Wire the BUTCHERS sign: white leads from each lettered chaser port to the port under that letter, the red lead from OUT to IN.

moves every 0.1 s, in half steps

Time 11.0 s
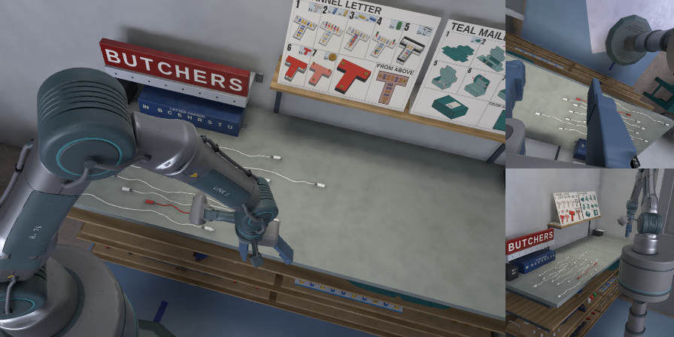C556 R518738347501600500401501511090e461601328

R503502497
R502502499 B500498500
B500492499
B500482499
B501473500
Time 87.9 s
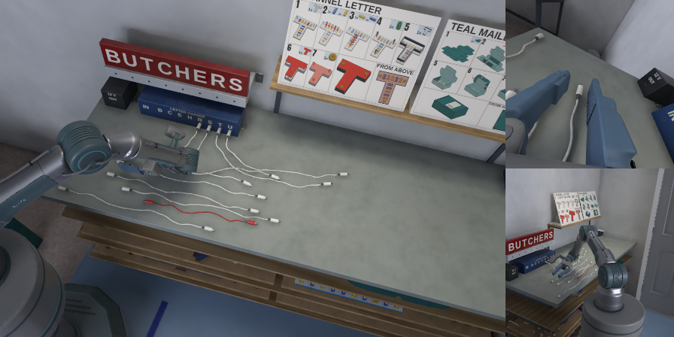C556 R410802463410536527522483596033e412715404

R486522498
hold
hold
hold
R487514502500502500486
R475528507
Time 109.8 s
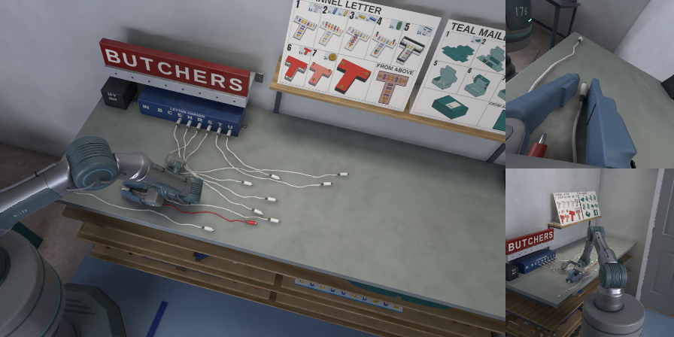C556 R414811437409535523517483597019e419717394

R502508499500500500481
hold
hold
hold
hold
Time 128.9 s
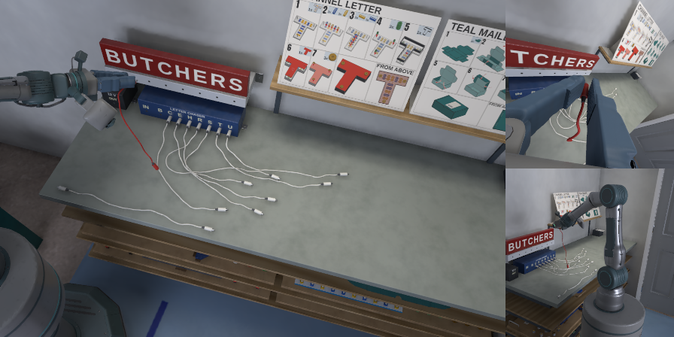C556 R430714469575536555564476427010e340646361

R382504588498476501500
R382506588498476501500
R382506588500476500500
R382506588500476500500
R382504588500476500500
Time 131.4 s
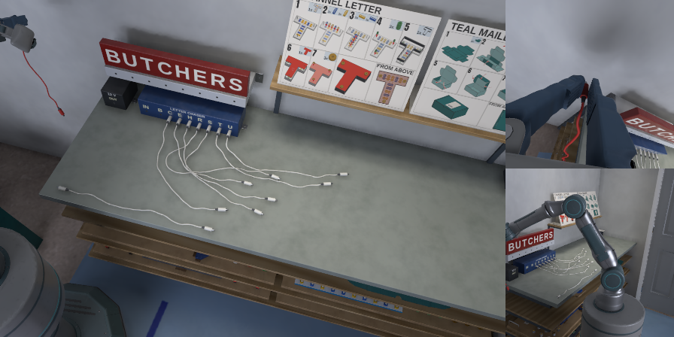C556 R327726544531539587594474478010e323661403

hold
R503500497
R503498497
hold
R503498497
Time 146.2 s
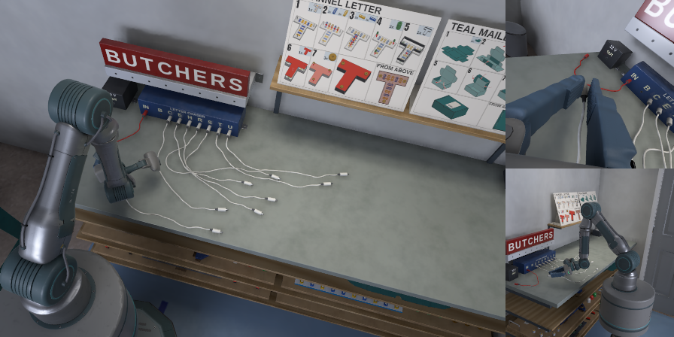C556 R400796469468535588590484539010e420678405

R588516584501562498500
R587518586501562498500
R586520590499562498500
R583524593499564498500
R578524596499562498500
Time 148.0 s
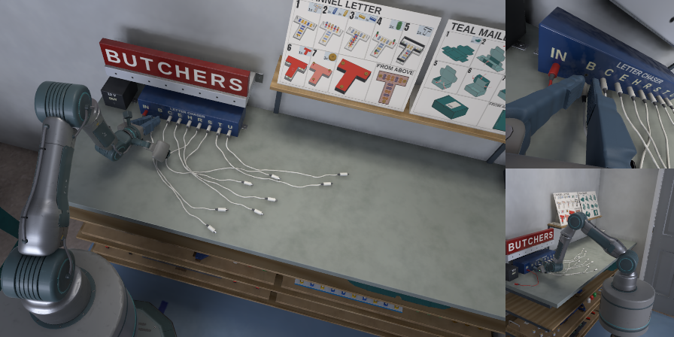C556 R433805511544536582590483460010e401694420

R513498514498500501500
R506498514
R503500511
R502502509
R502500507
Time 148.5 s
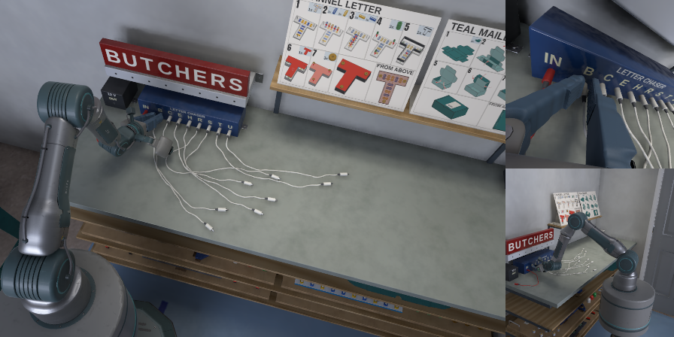C556 R435805515544537582590483460010e403695420

R502500507
R500498506500494500500
R498500506500488500500
R498500506498484499500
R496500505498484501500
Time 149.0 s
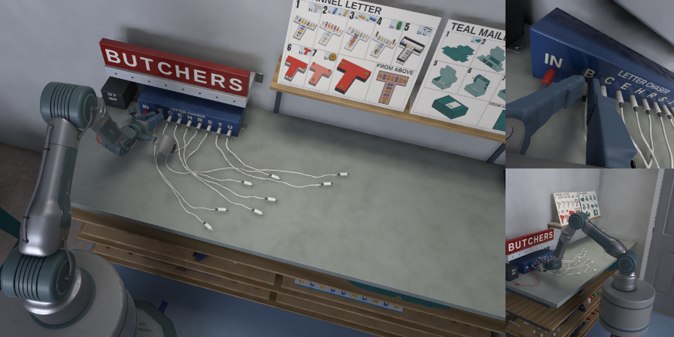C556 R435805516539538584592482466010e405695420

R498500508499488502500
R499500510
R500500513
R499500516
R501500519
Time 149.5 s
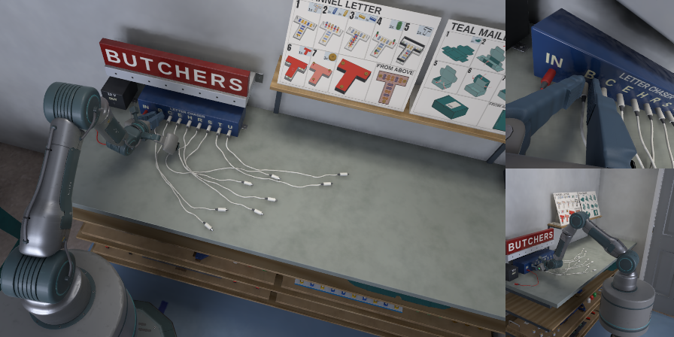C556 R435805517534539585594482470010e407694420

R501500517
R500498515
hold
hold
R500498506
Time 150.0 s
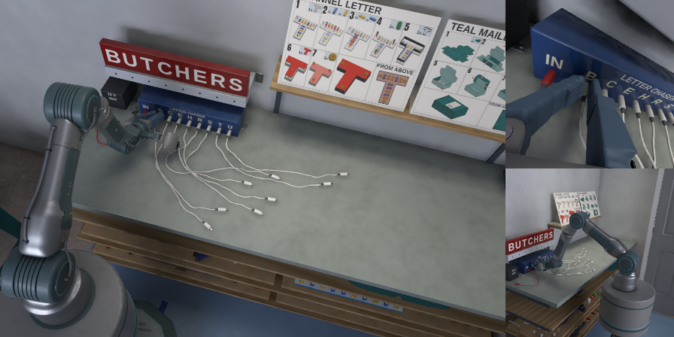C556 R435805517534540585594482471010e407695420

R498498499502500499510
hold
hold
hold
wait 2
R496490486
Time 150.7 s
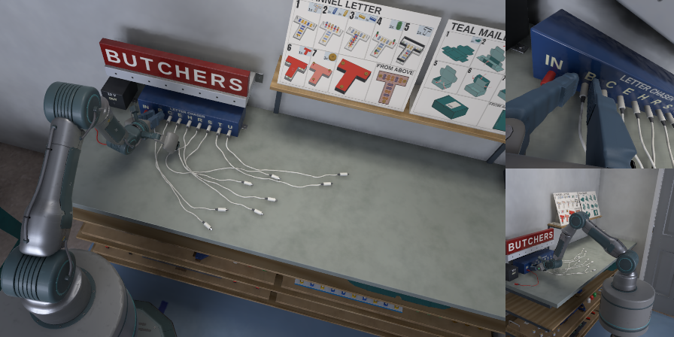C556 R435805517534539585594482470020e407694420

R491478472
R494464450499504502500
R501458432499510502500
R518458405499522504500
R534464385499536504500
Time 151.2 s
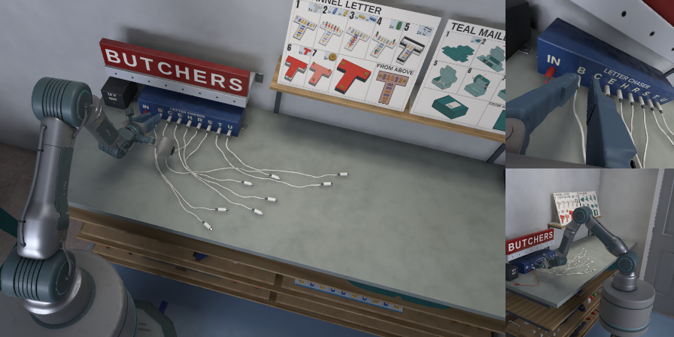C556 R435797507537540584593483467020e405684412

R552474374499548504500
R559480369499554502503
R566488369500556500500
R565492371499558498504
R566496376499560496500
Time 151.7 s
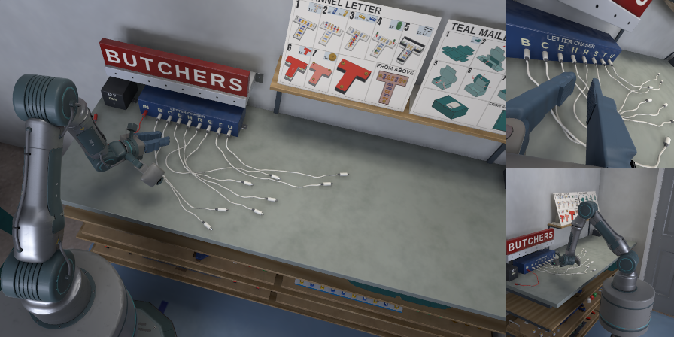C556 R448791476566541562572485433024e401675405

R562498381500560494500
R561500386500560494500
R558502390498560493503
R556504396500560494500
R553508397500560494500
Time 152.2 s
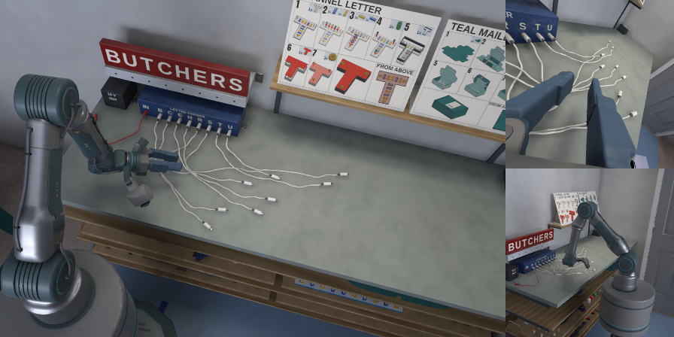C556 R464791446591538518526483405027e402676406

R552512401499560496500
R549512404499560496503
R546516407501560498500
R543518411501558498500
R540522414501558498500
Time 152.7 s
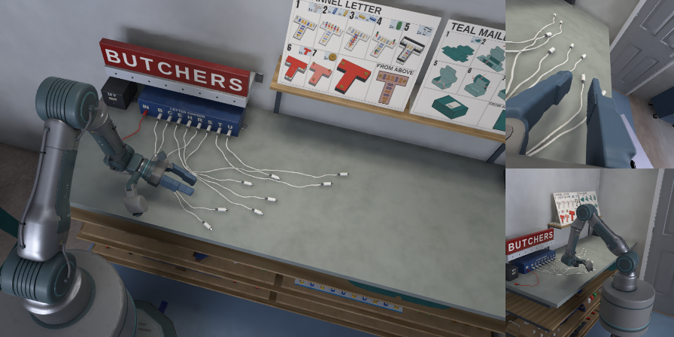C556 R475794425590536477482483403030e412682410

R539528418501556498503
R535532429502552501500
R530534440502544501500
R521534456500532500500
R515532469498520501500
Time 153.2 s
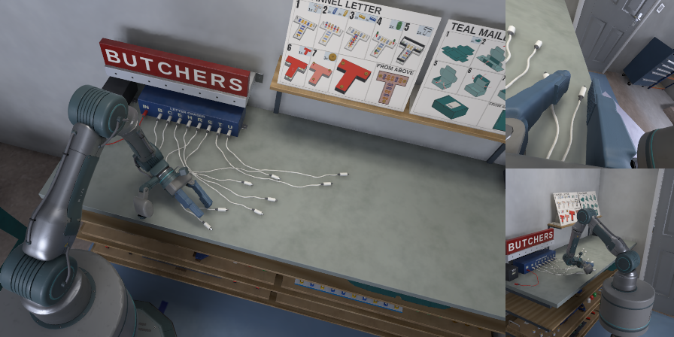C556 R485802406571536439440484421033e426691412

R509520484498510501500
R502508492500504500500
R499502498
hold
hold
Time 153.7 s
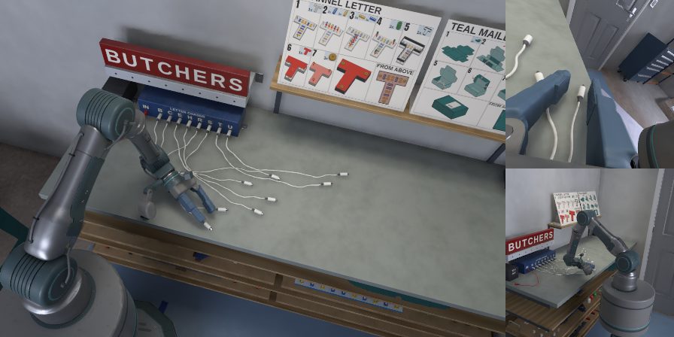C556 R486804404567536435437483424033e428693413

R505512489500502500486
R512524481500504500500
R514532481500504500500
R508528488
R502522494
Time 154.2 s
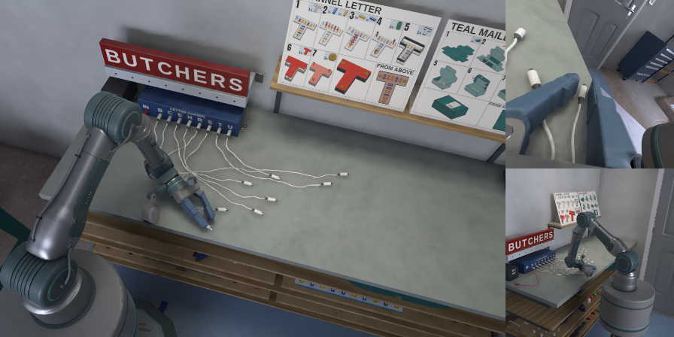C556 R489809402566536434435483426019e432697414

R499514498500500500500
R500508500
hold
R498508499500500500482
hold
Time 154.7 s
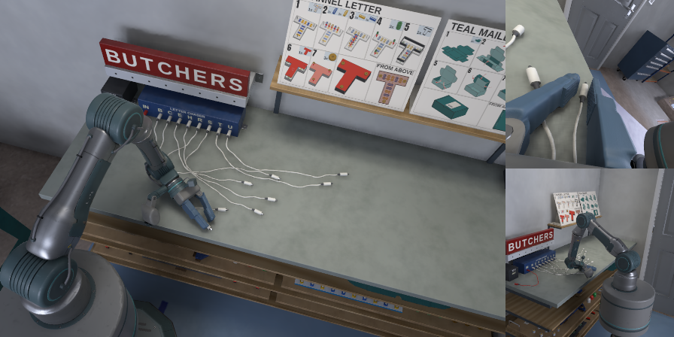C556 R489810401566535434435484426018e432699415

hold
hold
hold
hold
hold
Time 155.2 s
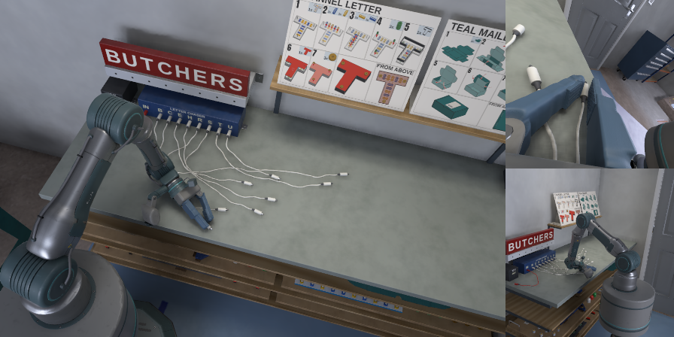C556 R489811402566535434435483426011e432699415

hold
R490480505499498502500
R478456517499494502500
R459434540500482500500
R443430560500470500500
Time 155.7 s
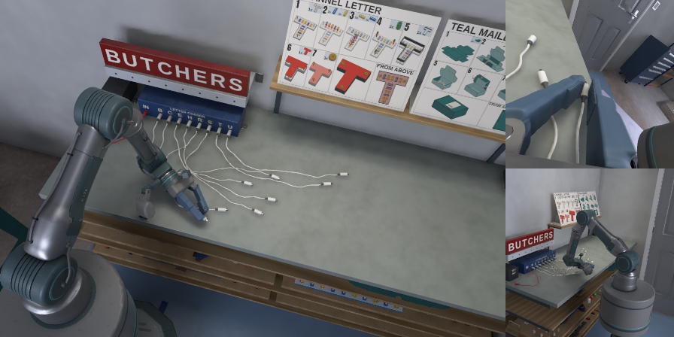C556 R483802407571535439441483421011e427693413

R426432580500460500500
R417440590500454500500
R410450599500450500500
R407456602500448500500
R406460606500446500500
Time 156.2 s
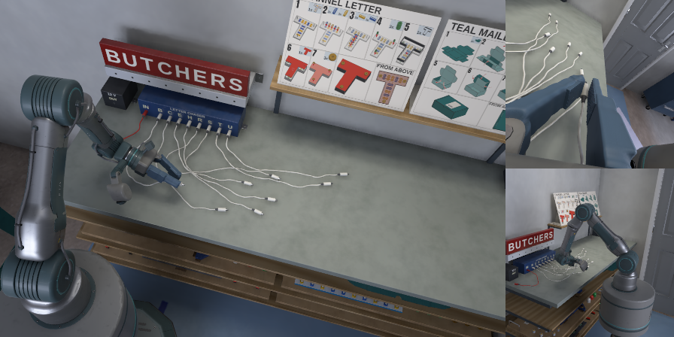C556 R462788431589536473478482404011e403680409

R406466606500446500500
R406470608499444502500
R405472610499442502500
R403474611501440502500
R402476613502440501500
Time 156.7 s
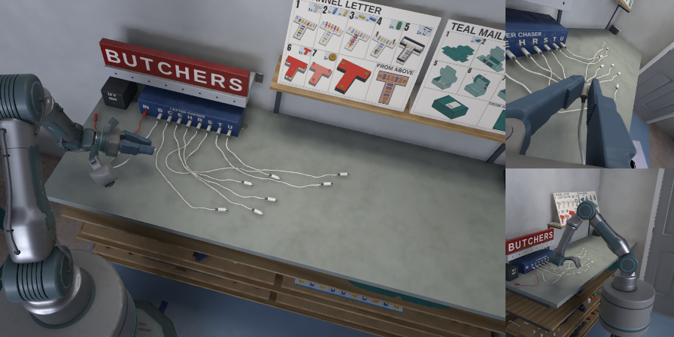C556 R438780459591536518526482405011e385673403

R404478613500440500500
R405480616499440502500
R405480616501440502500
R405482618501442502500
R407484618501444502500
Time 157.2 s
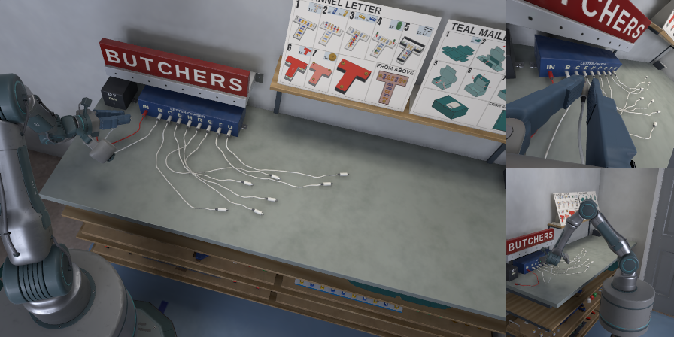C556 R413774488572537559568482429011e379671399

R410486622499444502500
R418488622499448502500
R429490621501452502500
R446494613501458502500
R462496599502464501500
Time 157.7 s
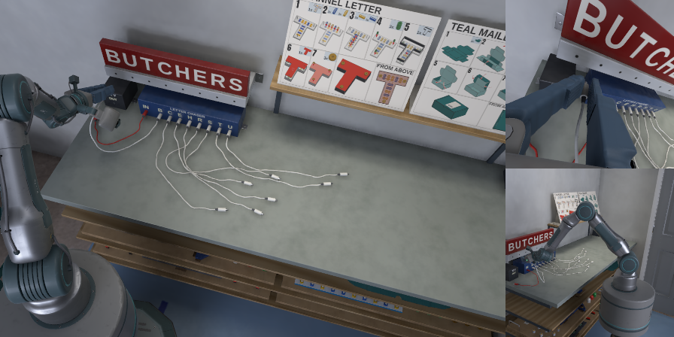C556 R394771517542537582591482461011e379674403

R481500580500474500500
R496502562502484501500
R504504535
hold
hold
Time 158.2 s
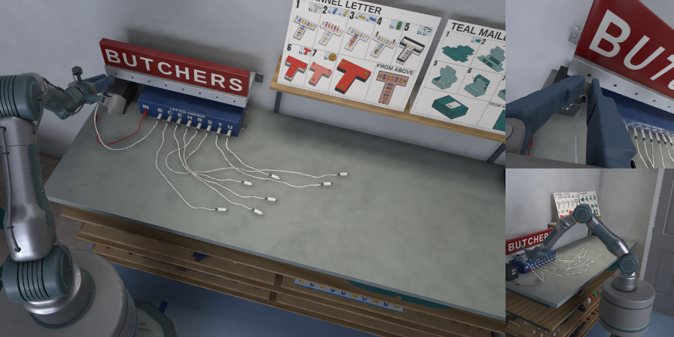C556 R393772528534537587594482470011e381678407

hold
hold
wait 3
R507498504500496500500
R509494511502494501500
R510494515502494501500
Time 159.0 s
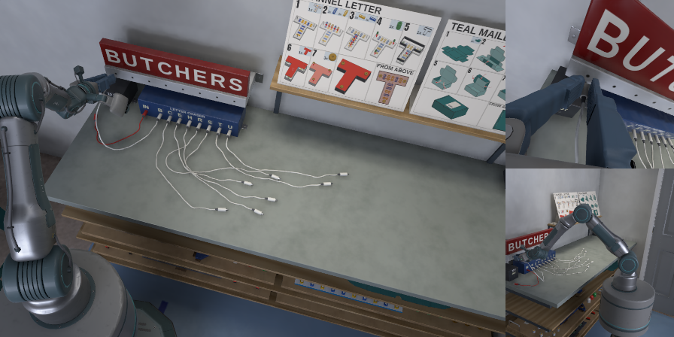C556 R394771529532537587594483472011e383678408

R506498514
R505500510
R504500507
R502500507
R502500507
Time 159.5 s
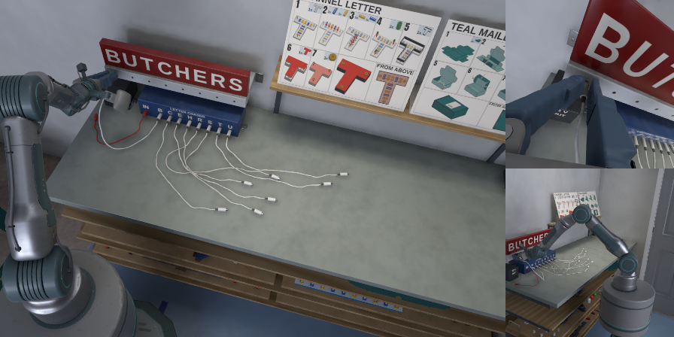C556 R395771533531536588595483473011e384680409

R502500507
R503498509
R505500512
R504500514
R502500515
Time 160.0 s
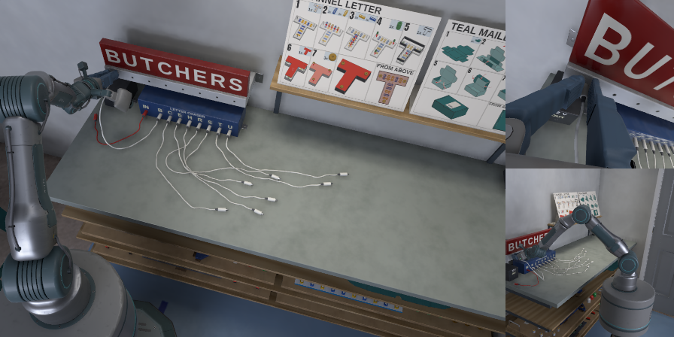C556 R395771534531537587595482474011e384680410

R503500518
hold
hold
hold
R501500502
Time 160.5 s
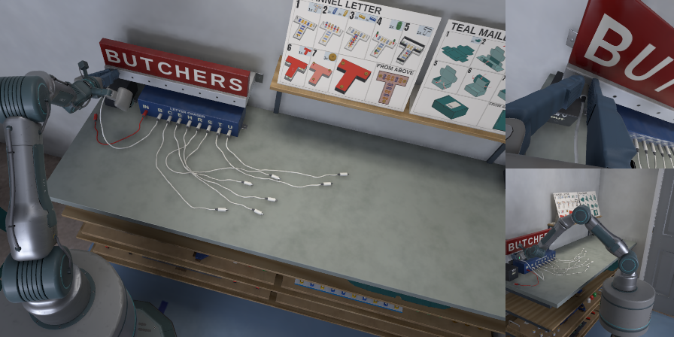C556 R396771535531537587595482473011e384681410

R499500498502500501510
R499500496502500501509
hold
R499500496
hold
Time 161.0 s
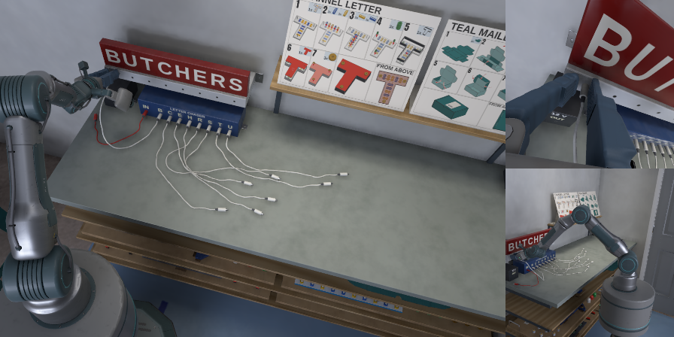C556 R396771535531536588595483473020e384681410

hold
hold
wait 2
R498494479
R493486458
R487478438
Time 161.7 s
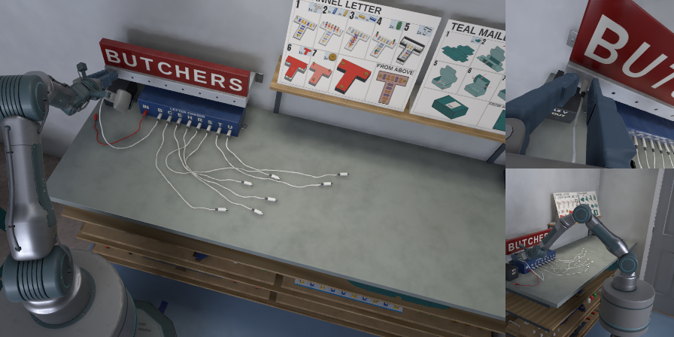C556 R395770531531536588595483473020e384678408

R484478427
R481480417
R482480413
R483482418
R486484427
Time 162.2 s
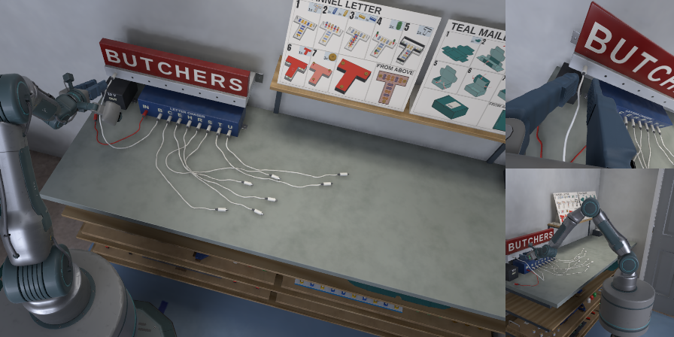C556 R390765514531536588595483474020e382667395

R490492455
R497498480
hold
hold
hold
B500497500
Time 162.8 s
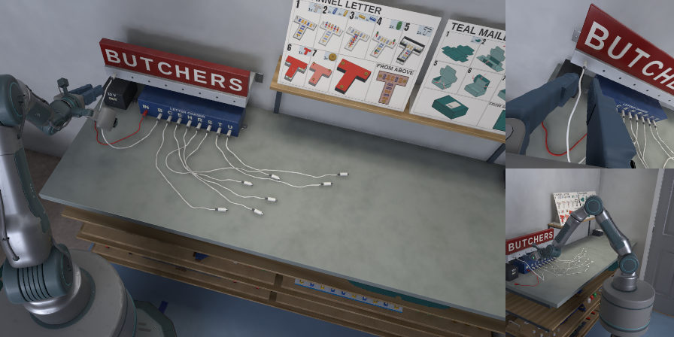C556 R389763506531536588595483473020e381665392

B499489500
R502500499 B497477500
B495464500
B494452499
B493443499
